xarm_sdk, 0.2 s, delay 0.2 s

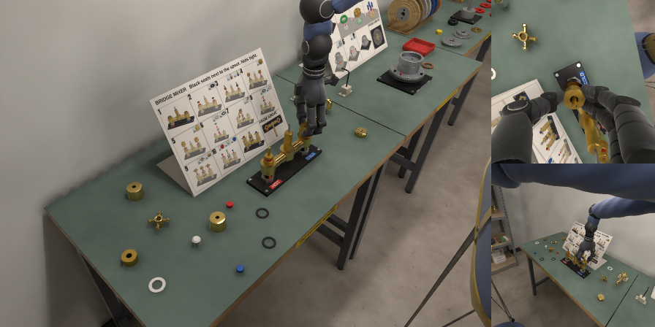R 593 -407 115, 0 0 -100, -73 69 0, 27, tips 0 -26 176, 15 23 177, -15 25 177. Camera 313 507 844, 34 -64 -69, -88 -47 0
arm.set_servo_cartesian([593.4, -407.3, 115.0, 179.9, 0.3, -133.3])
arm.set_gripper_position(151)
arm.move_thumb(0.0, -25.9, 175.9)
arm.move_index(15.2, 23.0, 176.9)
arm.move_middle(-15.2, 24.5, 177.1)

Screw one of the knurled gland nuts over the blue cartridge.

arm.set_servo_cartesian([591.9, -407.2, 114.4, 179.7, 0.2, -176.5])
arm.set_gripper_position(69)
arm.move_thumb(0.0, -13.0, 171.9)
arm.move_index(15.2, 15.9, 174.9)
arm.move_middle(-15.2, 13.5, 174.0)
